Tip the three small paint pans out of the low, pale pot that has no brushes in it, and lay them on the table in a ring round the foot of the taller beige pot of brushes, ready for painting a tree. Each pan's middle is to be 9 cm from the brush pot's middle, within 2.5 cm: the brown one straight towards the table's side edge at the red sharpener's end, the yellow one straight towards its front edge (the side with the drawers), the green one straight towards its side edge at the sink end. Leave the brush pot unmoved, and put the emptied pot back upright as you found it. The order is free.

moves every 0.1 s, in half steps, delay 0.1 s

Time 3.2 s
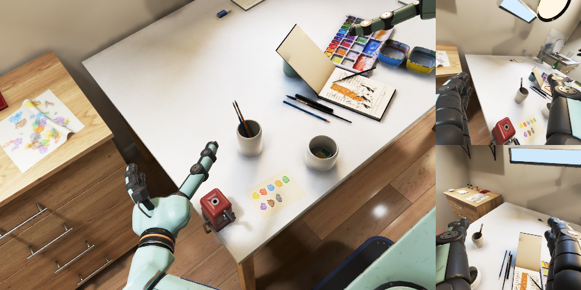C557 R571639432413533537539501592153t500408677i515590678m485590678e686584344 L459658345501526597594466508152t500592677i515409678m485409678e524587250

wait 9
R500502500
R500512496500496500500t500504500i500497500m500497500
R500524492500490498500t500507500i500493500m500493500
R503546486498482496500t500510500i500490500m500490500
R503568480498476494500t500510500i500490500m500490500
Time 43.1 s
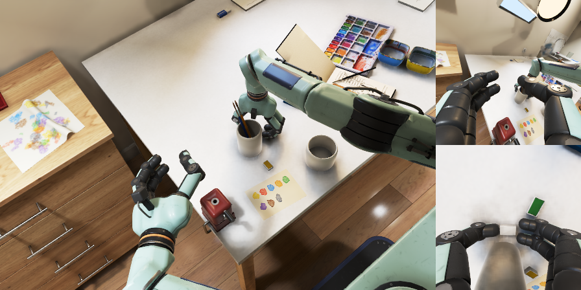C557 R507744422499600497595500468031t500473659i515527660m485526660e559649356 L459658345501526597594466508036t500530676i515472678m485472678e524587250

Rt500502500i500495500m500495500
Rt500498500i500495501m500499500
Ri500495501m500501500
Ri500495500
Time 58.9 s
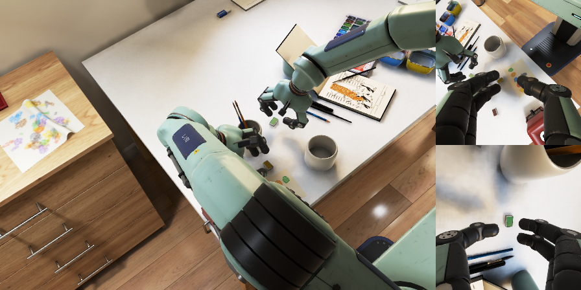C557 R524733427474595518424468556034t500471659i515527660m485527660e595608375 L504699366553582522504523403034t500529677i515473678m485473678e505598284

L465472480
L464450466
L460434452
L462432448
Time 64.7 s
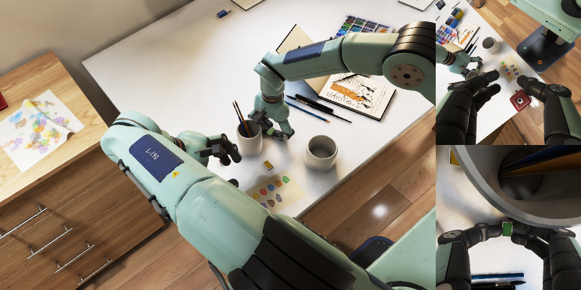C557 R517744420500600500427500569015t500479658i515517660m485516660e578627376 L488680350553582521504523403034t500529677i515473678m485473678e507595273

Rt500499500i500501500m500501500
R502498500
R500494500t500499500i500502500m500502500
R500488500502500502500t500498500
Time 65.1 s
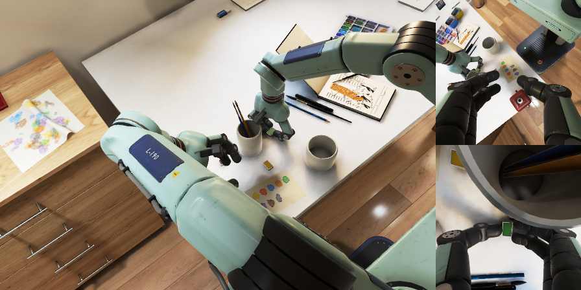C557 R518744420500600500427500569018t500477659i515518660m485517660e578626376 L487680350553582521504523403034t500529677i515473678m485473678e507595273

R502474498506500508500t500495500i500505500m500505500
R506458496509500514500t500492500i500509500m500510500
R519444489511500519500t500495500
R531434481513502521500t500498500
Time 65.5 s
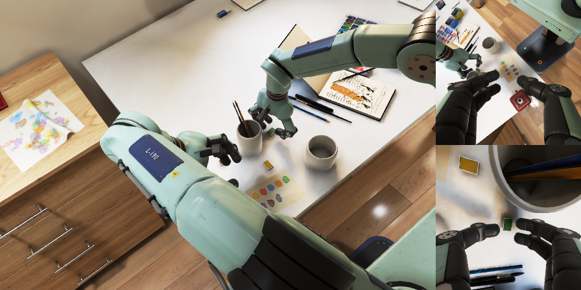C557 R518737419492600505428491568030t500472659i515524660m485524660e582620374 L487680350553582521504523403034t500529677i515473678m485473678e507595273

R543428472511500519500
R554428464509500514500
R560428463507500512500
R560428461508500510500
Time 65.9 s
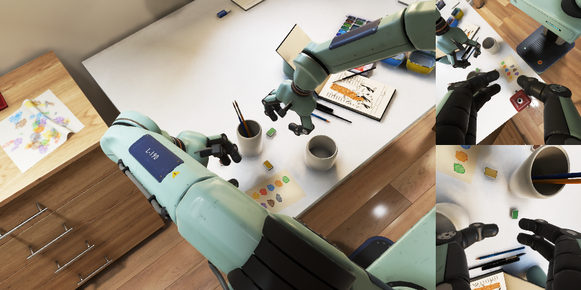C557 R528722413479597513430476567034t500471659i515527660m485528660e598601366 L487680350553582521504523403034t500529677i515473678m485473678e507595273

R562430461506500508500e583438448
R560432461506500508500e584446450
R554438464506500506500
R547446470504500504500
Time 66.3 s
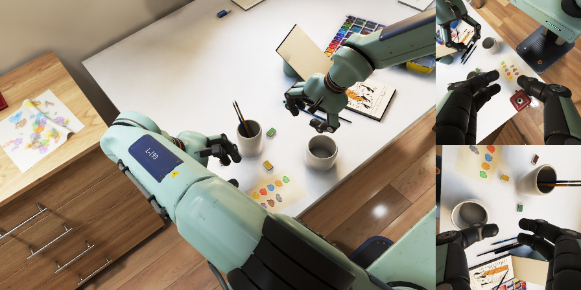C557 R541706405471594518433466566034t500471659i515527660m485528660e617587356 L487680350553582521504523403034t500529677i515473678m485473678e507595273

R533462480504500502500
R521476489502500502500
R508490496
R502496500
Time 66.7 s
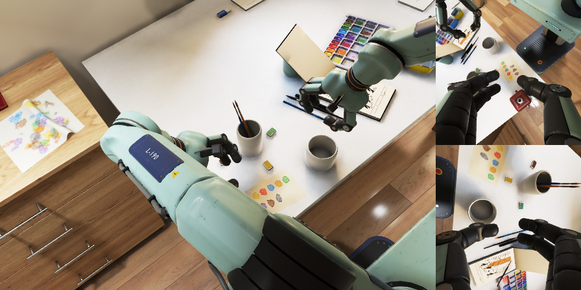C557 R547699401467592520434463565034t500471659i515527660m485528660e631582351 L487680350553582521504523403034t500529677i515473678m485473678e507595273

hold
hold
hold
hold
